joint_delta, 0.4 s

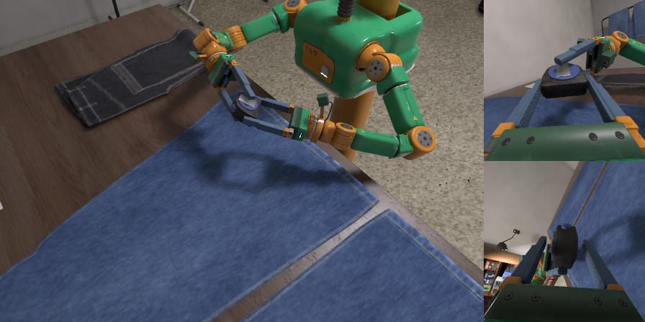R joints 74 16 -43 72 -75 60 26, 467 90 916, 16 96 -22, 37 -27 -89, 66. L joints 22 62 -20 119 -42 13 -72, 453 107 908, 65 -73 19, -73 -68 -10, 78. Torso joints 554. Camera 859 661 1520, -36 -54 -76, -82 57 -2

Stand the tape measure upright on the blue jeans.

R499497497501496495502500 L500497501499500501499490
